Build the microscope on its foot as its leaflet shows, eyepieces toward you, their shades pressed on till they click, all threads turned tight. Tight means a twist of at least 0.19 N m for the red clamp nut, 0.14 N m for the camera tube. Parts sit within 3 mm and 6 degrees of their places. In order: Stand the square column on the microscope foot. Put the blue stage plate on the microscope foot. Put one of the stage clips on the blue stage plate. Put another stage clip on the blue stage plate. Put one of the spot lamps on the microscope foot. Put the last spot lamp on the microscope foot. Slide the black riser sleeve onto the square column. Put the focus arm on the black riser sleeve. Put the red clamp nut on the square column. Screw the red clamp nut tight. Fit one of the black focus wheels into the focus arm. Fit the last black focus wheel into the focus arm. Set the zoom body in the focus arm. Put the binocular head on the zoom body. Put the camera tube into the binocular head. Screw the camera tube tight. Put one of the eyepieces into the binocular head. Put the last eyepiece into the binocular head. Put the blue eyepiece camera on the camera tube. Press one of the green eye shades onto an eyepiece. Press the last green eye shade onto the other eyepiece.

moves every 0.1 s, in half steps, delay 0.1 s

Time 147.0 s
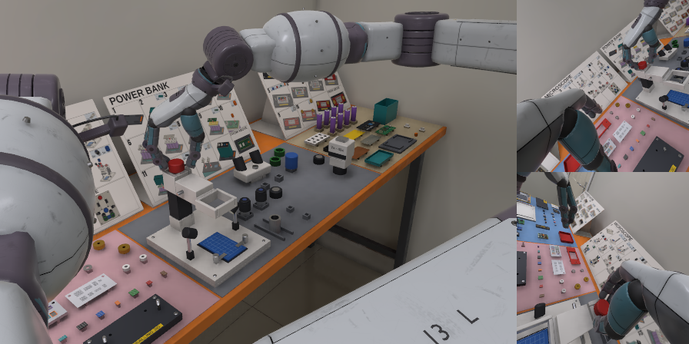C528 R453611460499600501401499484036t521530653i530587654m506586654e587559500 L423600389500600500548500412119t522514652i530370654m506370654e475556259

R500500503497428500500
R498502501499426498500e466524473
R498502501499424498500e453510465
R498500501499420498500e439498455
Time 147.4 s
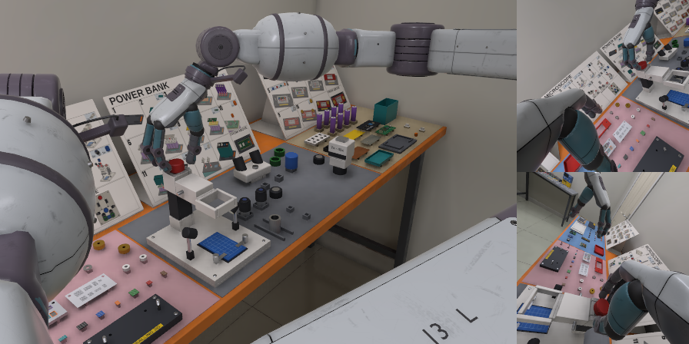C528 R453611460499600501422500437036t521530653i530587654m506586654e581563496 L423600389500600500548500412119t522514652i530370654m506370654e475556259

R498498501500416497500
R497498500500420497500t500503500i500497500m500496500
R497500500500428497500t500504500i500501500m500495500
R499500498500450497500i500501500m500495500e440480444
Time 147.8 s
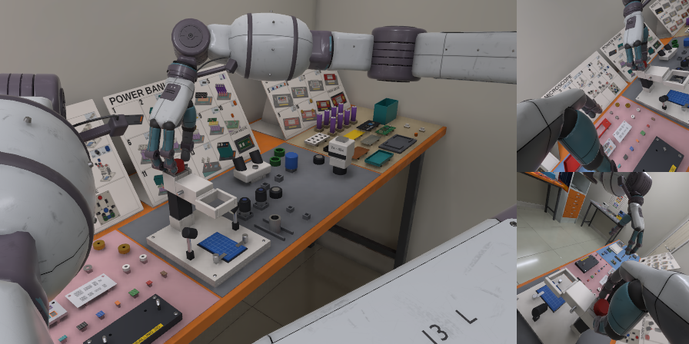C528 R453611461499600500468499405034t522531653i530586654m506584654e566562484 L423600389500600500548500412119t522514652i530370654m506370654e475556259

R500500497500476497500t500503500m501500500
Rt500503500m500501500
R503500500t500499500m500499500
Rt501508498i500494499m500495499
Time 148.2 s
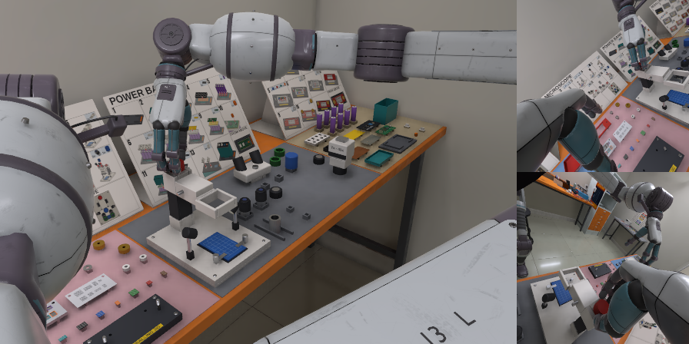C528 R453611461500600500484500401030t522534653i530587654m506583655e562560480 L423600389500600500548500412119t522514652i530370654m506370654e475556259

Rt501516496i500489498m500492498
Rt501511497i500492498m500495498
R500500500500520500500i500496499
R500500500500546500500t501512497i500495499m501495498
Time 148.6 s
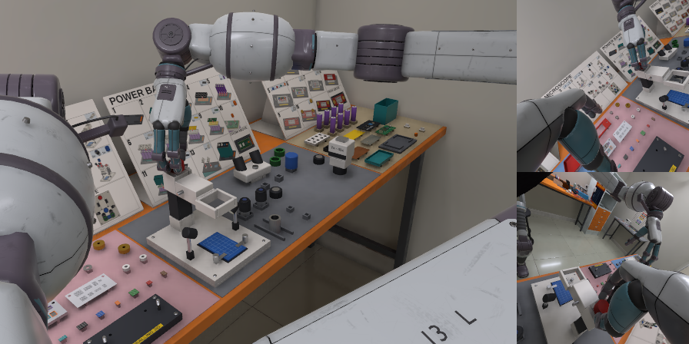C528 R453611461500600500483500401026t522536652i530583654m505581654e564560481 L423600389500600500548500412119t522514652i530370654m506370654e475556259

R503500500498568501500t501515496i500493498m501494498
R502500499498582504500t501517496i500491498m501493498e586496576
R502500499498586504500t502520494i499489497m500492497
R502500496498580504500t502521494m500491497e570470556
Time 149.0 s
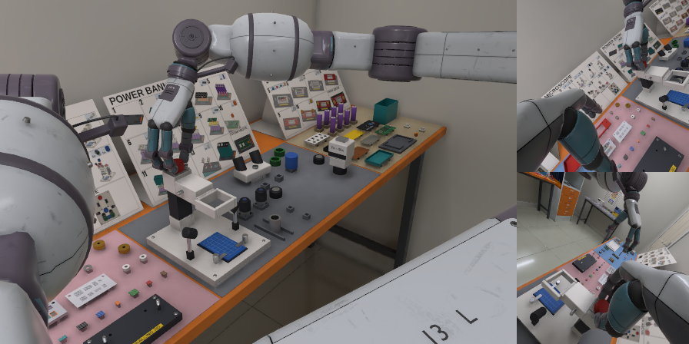C528 R453611461500600501438501422025t522537652i530583654m506582654e579560494 L423600389500600500548500412119t522514652i530370654m506370654e475556259

R502500496497574502500t502521494i499487497m500489497
R500500497498572504500
R500500497498570504500
R500500497498568504500t501519494i500489497m501491497e518510512
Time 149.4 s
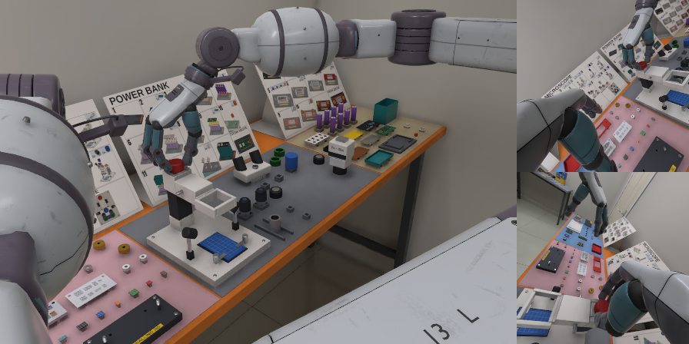C528 R453611460499600500407499464024t522537653i530582654m505581655e587553500 L423600389500600500548500412119t522514652i530370654m506370654e475556259

R500502497498570501500t501517495i500491498m501492497e506556498
R499502498498578501500t501516496i500492498e495562489
R498502497501586502500t501515496
R498502497501592502500t501514496m500492497
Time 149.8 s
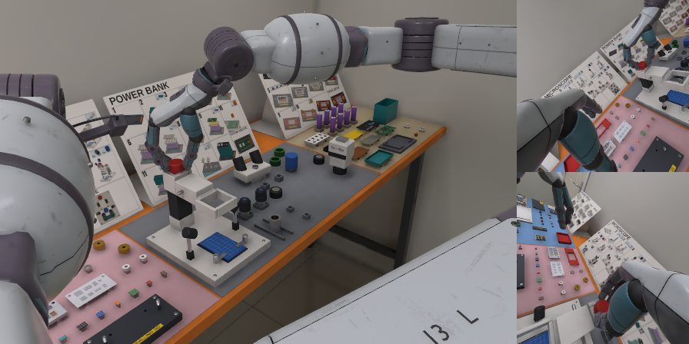C528 R453611460498600499401498516025t522537653i530583654m506581655e586562499 L423600389500600500548500412119t522514652i530370654m506370654e475556259

R496500498501596502500i499493498m500493497
R496502498501600502500e431500448
R496502498502602499500t501511497i500494499m501494498
R497500500502592499500t500504499i500498500m500498500e423498434
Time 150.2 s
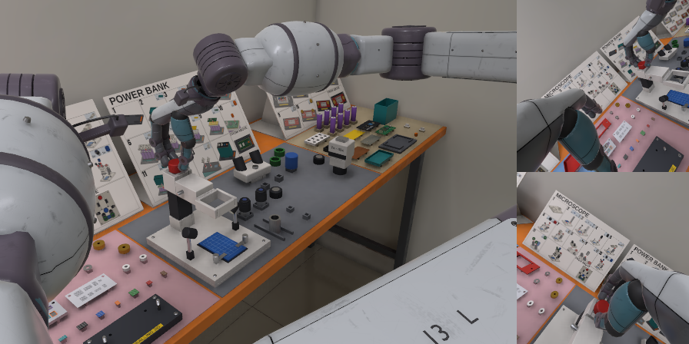C528 R452611459497600500427498569025t522536653i530583654m505581654e577563493 L423600389500600500548500412119t522514652i530370654m506370654e475556259

R497500500502576499500t500501500i501500500m500500501
R498500501504546499500t500499500i500501500m500501500
R500502500503516498500
R501502502502480499500t501499500i500501500m500501499
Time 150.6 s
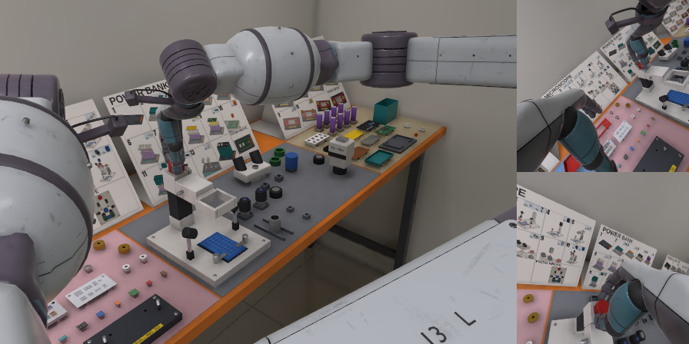C528 R452611460497600502472498596028t521534653i530584654m505582655e565564482 L423600389500600500548500412119t522514652i530370654m506370654e475556259

R503500500500450500500t501498500i500503500m500503500e538492539
R504500502500424500500t500497500i500503500m500504500
R504498502502406499500i500502500m500502500e573492564
R504500502500398500500t500498500m500502500
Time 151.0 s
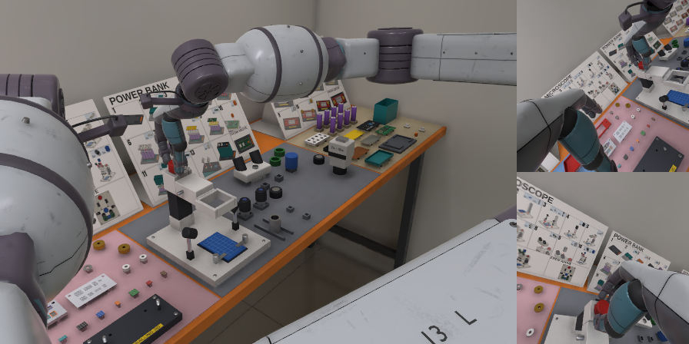C528 R452611459498600501445498583033t522533653i530586654m505585655e572563488 L423600389500600500548500412119t522514652i530370654m506370654e475556259

R504498502500400500500i500499500e569496552
R504500502497406500500t500499500e557484542
R501498502497414500500t500499500
R501498504497420500500
